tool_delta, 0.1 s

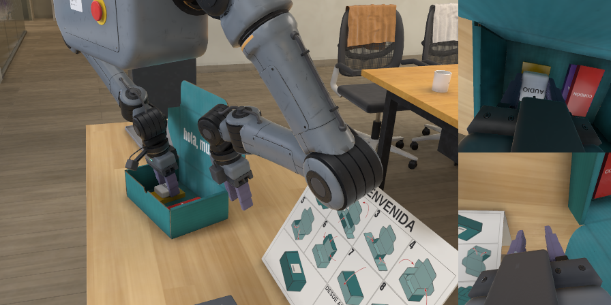R 36 582 1009, 25 95 16, -53 0 85, 40. L -158 672 1225, 20 97 14, 58 0 -82, 47. Base. Camera 706, 1 42 91, 100 -2 0

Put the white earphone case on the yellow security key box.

L500500500500500500512 B500500500
